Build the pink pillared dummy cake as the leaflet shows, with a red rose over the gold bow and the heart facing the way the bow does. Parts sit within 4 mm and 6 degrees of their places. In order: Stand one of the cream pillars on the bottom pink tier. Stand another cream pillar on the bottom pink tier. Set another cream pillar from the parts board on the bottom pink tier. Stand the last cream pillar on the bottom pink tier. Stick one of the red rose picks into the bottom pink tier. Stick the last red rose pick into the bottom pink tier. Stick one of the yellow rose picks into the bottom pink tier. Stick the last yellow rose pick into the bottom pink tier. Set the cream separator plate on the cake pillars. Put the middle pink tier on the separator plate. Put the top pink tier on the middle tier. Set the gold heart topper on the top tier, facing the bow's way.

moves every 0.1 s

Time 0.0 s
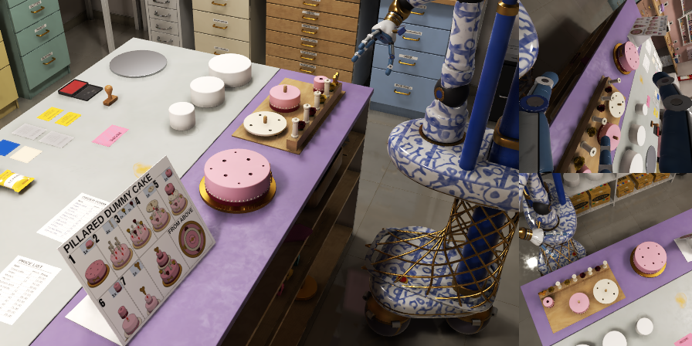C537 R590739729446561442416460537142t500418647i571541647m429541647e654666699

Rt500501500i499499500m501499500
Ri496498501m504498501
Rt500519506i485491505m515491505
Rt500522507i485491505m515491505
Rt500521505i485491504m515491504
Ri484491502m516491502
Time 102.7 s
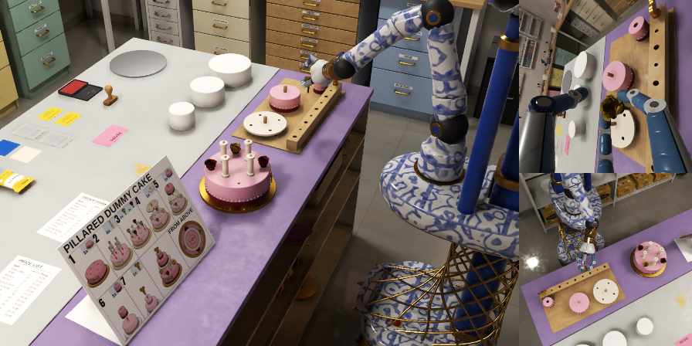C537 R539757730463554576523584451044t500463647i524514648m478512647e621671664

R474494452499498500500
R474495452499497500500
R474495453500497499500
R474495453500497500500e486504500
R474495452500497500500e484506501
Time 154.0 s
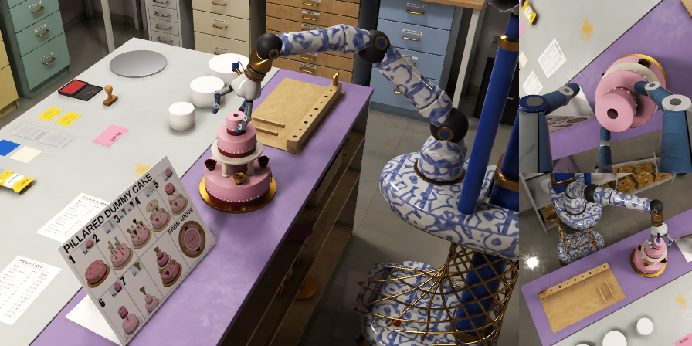C537 R475740639457590501590543499089t500449647i547527647m453526647e579695663

hold
Ri498499500m502499500
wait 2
R503491500i499500500
R505481501
R510472504501501500500
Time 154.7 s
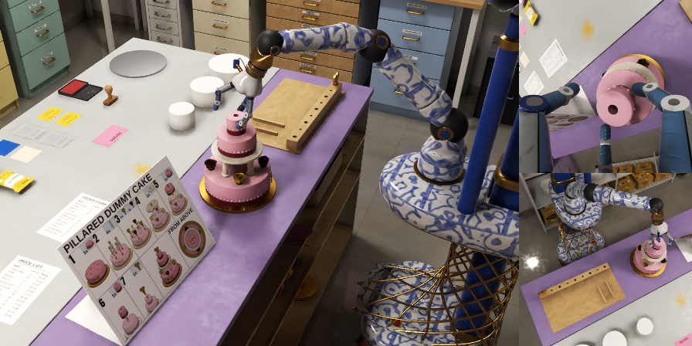C537 R477736639456590501590544499085t500449647i544525646m456525646e580694662

R514469510501501501500
R521478522500502503500
R526491534500503504500
R528501541501503504500
R528507542501503503500
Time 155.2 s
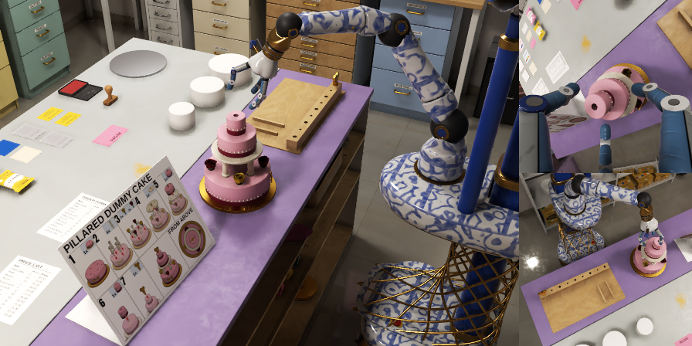C537 R488728652451587505587549496085t500449647i544525646m456525646e596683670

R528511542501503503500
R527512543501503504500
R527512543500503504500
R528513543500504504500
R528513544501504504500
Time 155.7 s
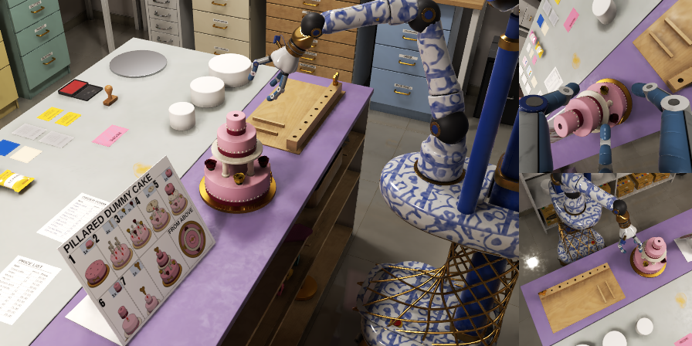C537 R503735675445583509583555491085t500449647i544525646m456525646e618676676

R527513544501503504500e532498511
R527513544501503504500e530501513
R527513544501504504500e529501510
R528513543501504504500
R528513543501504504500
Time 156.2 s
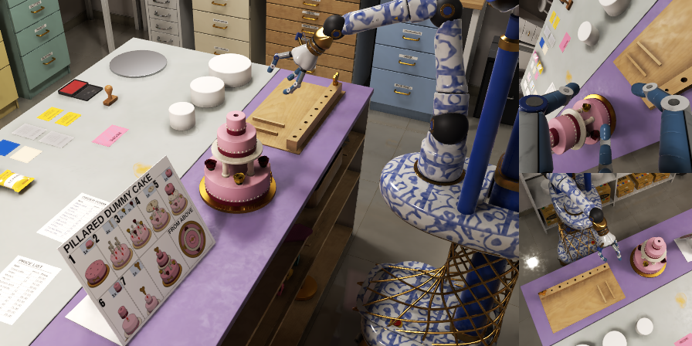C537 R517742699439578514577562487085t500449647i544525646m456525646e634675681

R528513544501504504500
R527514543501503504500
R527514543501503504500
R527514544501504504500
R528514543502504504500
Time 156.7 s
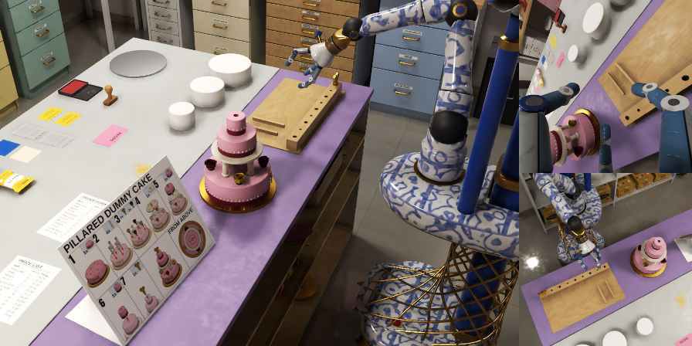C537 R532749722434573520571569484085t500449647i544525646m456525646e648680689

R528514543502504504500
R528514544501504504500e521514514
R527514544501504504500
R528514543501504504500
R528514543501504504500
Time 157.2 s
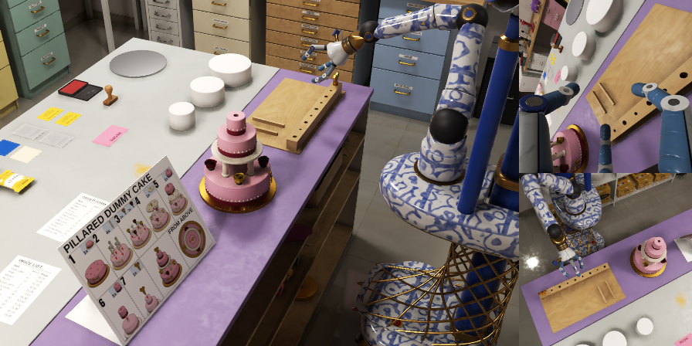C537 R547757746430567525564574481085t500449647i544525646m456525646e661689697

R528515543501504504500
R528515543501504504500
R528514543501504504500
R528514543501504504500
R527515543502504504500
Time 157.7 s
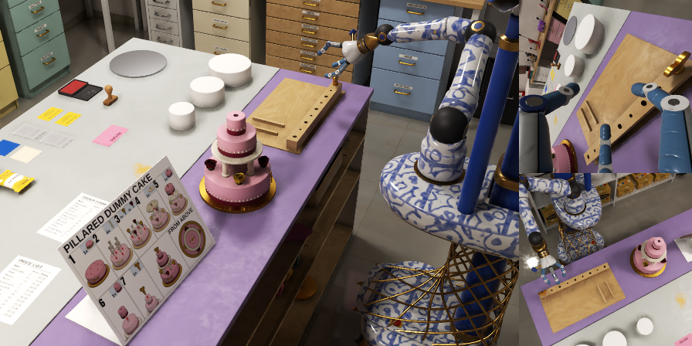C537 R561764769427561531557579478085t500449647i544525646m456525646e673707707

R527515542502504504500
R526514539501504504500
R523512535501503504500e511531508
R517508526501503503500
R511506517501502502500
